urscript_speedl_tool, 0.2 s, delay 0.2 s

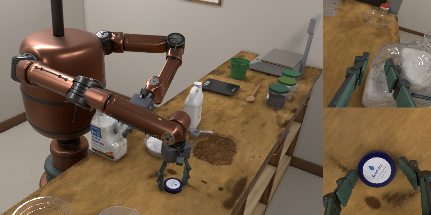R 85 858 973, 0 100 0, -93 0 -38, 88. L -129 751 1159, -49 42 -76, -84 0 54, 34. Camera 881, 2 48 88, 100 -5 0

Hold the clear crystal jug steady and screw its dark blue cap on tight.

speedl(in_tool([0.003, 0.000, -0.004, 0.00, 0.00, 0.00]), a=5) # right
rq_move(175) # right
speedl(in_tool([0.000, 0.000, 0.000, 0.00, 0.00, 0.00]), a=5) # left
rq_move(254) # left
